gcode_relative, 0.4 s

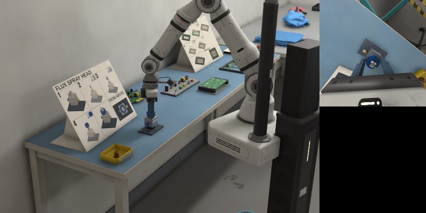R 417 290 84, 0 1 -100, -83 56 0, 47. Camera -1068 1532 918, 70 -61 -38, -66 -75 0

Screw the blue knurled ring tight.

G91 G1 X0.2 Y0.0 Z-0.4 A-0.1 B-0.1 C47.9 S47.2
